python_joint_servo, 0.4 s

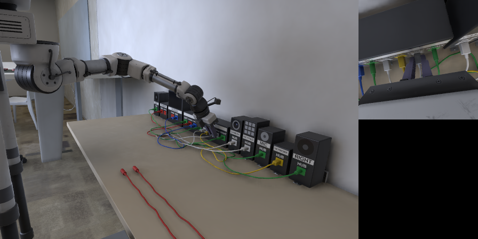R joints -31 98 109 91 -65 -56 -72, 901 -119 54, 55 -1 -84, -1 -100 1, 16. Torso joints 611. Base. Camera 215 -871 380, 53 81 -25, 84 -54 4
arm.servo_j([-0.537, 1.712, 1.896, 1.586, -1.136, -0.979, -1.255])
arm.gripper.move(0.016)
torso.move(0.611)
base.move(0.000, 0.000, 0.000)

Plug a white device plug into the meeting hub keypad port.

arm.servo_j([-0.537, 1.712, 1.897, 1.589, -1.133, -0.980, -1.260])
arm.gripper.move(0.031)
